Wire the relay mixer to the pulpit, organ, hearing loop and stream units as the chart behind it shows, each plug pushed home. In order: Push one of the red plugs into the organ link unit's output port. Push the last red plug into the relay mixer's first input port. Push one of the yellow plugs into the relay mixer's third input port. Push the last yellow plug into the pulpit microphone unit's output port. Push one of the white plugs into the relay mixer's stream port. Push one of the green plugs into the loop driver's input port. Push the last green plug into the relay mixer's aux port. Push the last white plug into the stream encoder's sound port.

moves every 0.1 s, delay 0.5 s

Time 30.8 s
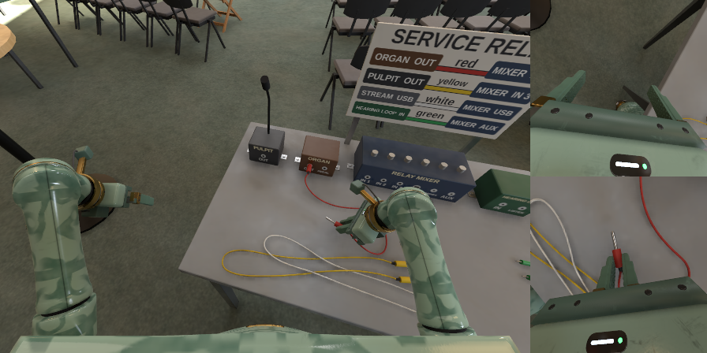C552 R553643320468591528566500575014e575615236 L411625326500591542600500500110e424614243 E500552

R519504516500532500500
R520506517500532499500
R520507519501530499500
R519509524501525499500
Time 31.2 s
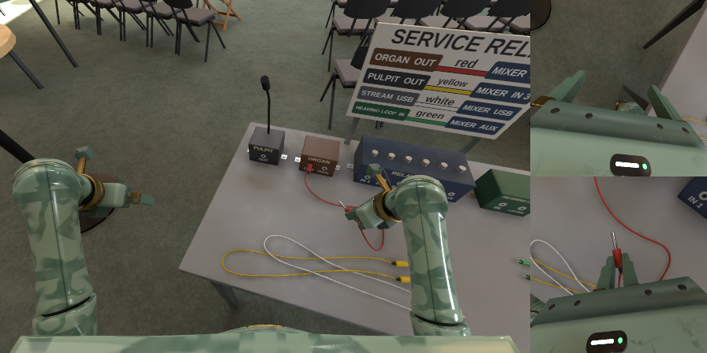C552 R560638326482591538591500542014e568616238 L411625326500591542600500500110e424614243 E500552

R517510528500518499500
R512510525500510500500
R508508520
R504505513
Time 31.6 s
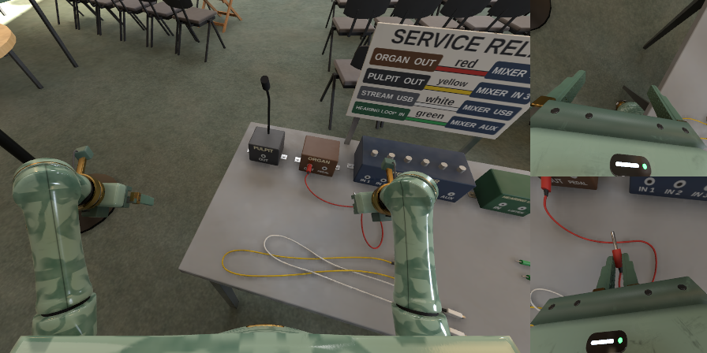C552 R568640333501591542600501496014e561616244 L411625326500591542600500500110e424614243 E500552

R502502507
hold
hold
R500500500
